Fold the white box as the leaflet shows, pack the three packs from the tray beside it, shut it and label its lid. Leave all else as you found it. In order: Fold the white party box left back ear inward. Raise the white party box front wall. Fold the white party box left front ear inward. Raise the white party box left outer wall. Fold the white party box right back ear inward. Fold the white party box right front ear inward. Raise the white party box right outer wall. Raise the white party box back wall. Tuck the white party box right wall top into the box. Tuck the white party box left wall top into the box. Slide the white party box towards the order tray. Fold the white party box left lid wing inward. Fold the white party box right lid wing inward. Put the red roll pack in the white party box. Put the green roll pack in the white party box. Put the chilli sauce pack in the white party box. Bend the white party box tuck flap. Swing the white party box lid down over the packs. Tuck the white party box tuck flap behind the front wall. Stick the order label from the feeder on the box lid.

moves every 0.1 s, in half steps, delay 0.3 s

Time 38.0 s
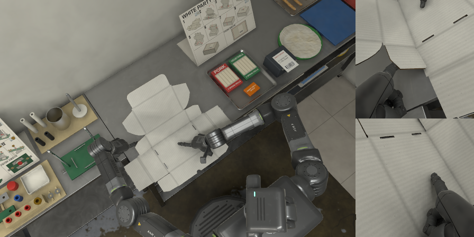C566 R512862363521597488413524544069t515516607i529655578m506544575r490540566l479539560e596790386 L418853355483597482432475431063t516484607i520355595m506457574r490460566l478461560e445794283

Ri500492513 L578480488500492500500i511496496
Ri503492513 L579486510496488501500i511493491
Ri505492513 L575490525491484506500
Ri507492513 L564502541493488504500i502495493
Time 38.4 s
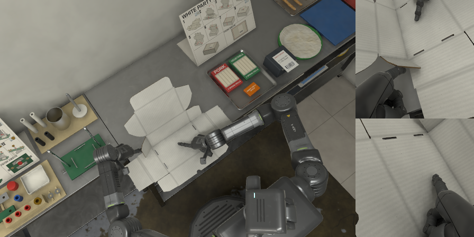C566 R512862362522597489413524543069t515516607i525655578m506544574r490540566l479539560e595790385 L428847346482597481437474427059t516484607i526363604m506457574r490460566l478461560e440799267

Ri506492513 L549520550i492495494
L528534551i490496494
R507510496i501492513 L512532541500500500500i489498497
R504502496i497492513 L499500501i489501501
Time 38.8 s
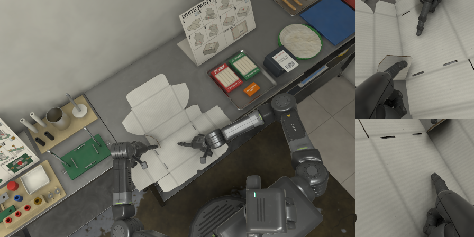C566 R512862363522597488414525544069t515516607i530655578m506544574r490540566l479539560e595790386 L444846351482595475445469422063t516484607i534356596m506457574r490460566l478461560e443801272

R500492497i494493513 L485466459i492504505
R494480500i491492513 L463460436i499504505
R491470503i490493511 L447472431i508504506
R494460506i491491512 L444478431504496496500i508501502
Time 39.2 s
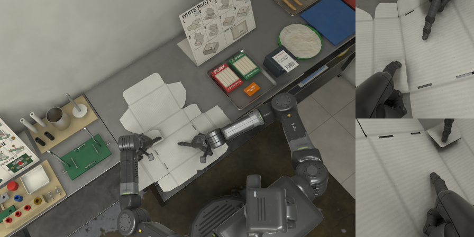C566 R512862364522597488414525544068t515516607i531654580m506544575r490540566l479539560e595789386 L446849356482595475445469423064t516484607i520354593m506457574r490460566l478461560e444802273

R497454508499498496500i497494508 L453474431510492493500i505500500
R504462516500484494500i503495507 L480468428517488489500i502499498e477494399
R508476528500470489500i506498503 L512464427523484486500e483496385
R511486537500464489500i505500501 L555472436521480488500
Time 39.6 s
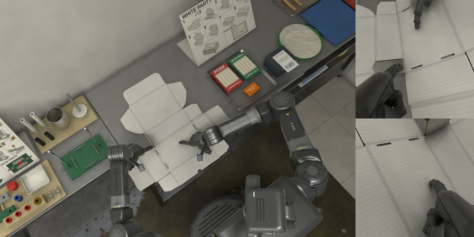C566 R511857364526596487415529544064t515516607i521646592m506544575r490540566l479539560e593787386 L437844344483596476445471421062t516484607i525358599m506457574r490460566l478461560e439801263

R509490538500462489500i503501499 L588486448520478489500
R506490541500462489500 L607496461520476489500
R504490538500462489500 L608502470519478490500
R502490540499462490500 L609510489519482490500
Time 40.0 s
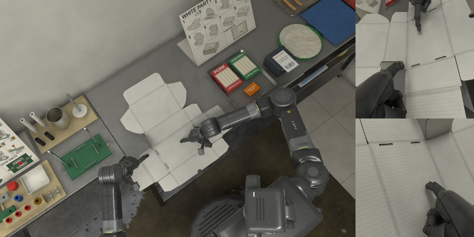C566 R512851369533594492410534529062t515516607i525642598m506544574r490540566l479539560e593782388 L438838330493599489453487413062t516484607i527357597m506457574r490460566l478461560e436800241

R498490538499462490500 L607518504518486493500
R495490538500462489500 L607526516518488493500
R495490538502462490500e470484498 L606528520518488496500
R494490537502462490500 L606528520518488496500
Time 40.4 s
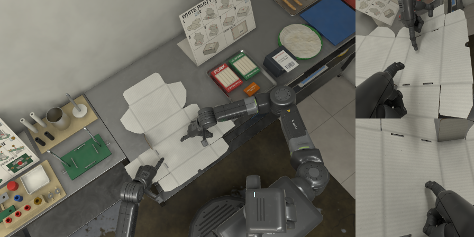C566 R513849378541591502409541504063t515516607i527643597m506544574r490540566l479539560e591779388 L460838325500600502466502406062t516484607i527357597m506457574r490460566l478461560e439803226

R492490535500462489500 L607528519518488496500
R490494530500464489500 L606528520518490493500
R491500525500468492500 L599526518517490495500
R497516517501480496500 L566516511511492497500
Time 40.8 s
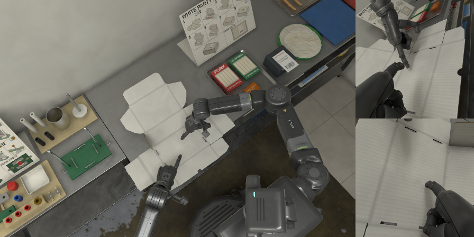C566 R511847387547587515416549477063t515516607i527643597m506544574r490540566l479539560e583776387 L485845330503599517476517404062t516484607i527357597m506457574r490460566l478461560e451819228

R503528509501492499500 L530506505506496500500
R511530506 L504500501
R514524506
R517526506
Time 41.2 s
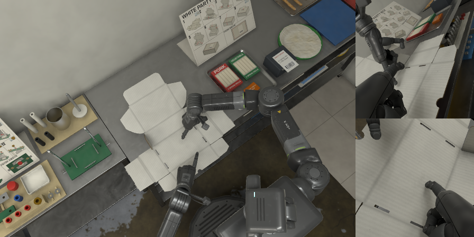C566 R510849392547585524424553462063t515516607i527643597m506544574r490540566l479539560e579778386 L501849333505596527483527405062t516484607i527357597m506457574r490460566l478461560e462829229

R520532506i499497504
R521536507
R521540507i499496506
R518536505504500487500i499494509
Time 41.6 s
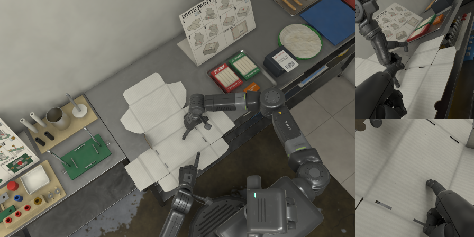C566 R512852394544586523423550461065t515516607i528647592m506544575r490540566l479539560e582780386 L502849333505596527483528405062t516484607i527357597m506457574r490460566l478461560e462829229

Ri498491512
R507526499i499491513
Ri500491513
Ri501491513
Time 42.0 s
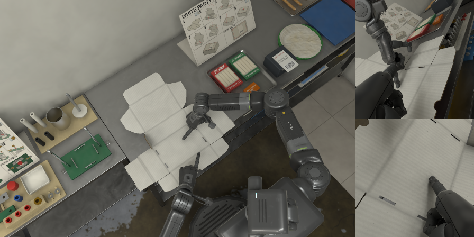C566 R514855395541589521421546460067t515516607i527652584m506544574r490540566l479539560e585781387 L502849333505596527483527405062t516484607i527357597m506457574r490460566l478461560e462829229

hold
Ri501491513
L496500504
hold
L496500504
hold
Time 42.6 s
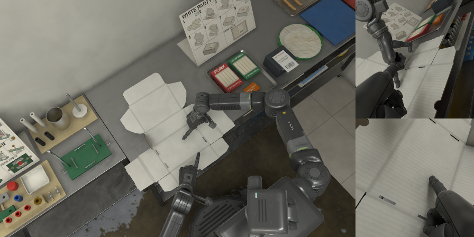C566 R514855395541589521420546460067t515516607i528652584m506544575r490540566l479539560e585781387 L502849333505596527483527405062t516484607i527357597m506457574r490460566l478461560e462829229

Ri500491513
Ri499491513
L500508503504500499500i491529523
Ri498491513 L501526504511500497500i488557523
L501542504517500497500i490554514
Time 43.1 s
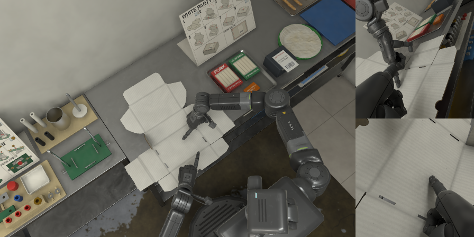C566 R514855395541589521420546460067t515516607i528652584m506544575r490540566l479539560e585781387 L501849333505596527483527405062t516484607i527357597m506457574r490460566l478461560e462829229

L501548504521500496500i497534495
L501544504521500496500i500510493
L497540508518498496500i500505493
Ri500491513 L491528517514498497500t500499500i500501500
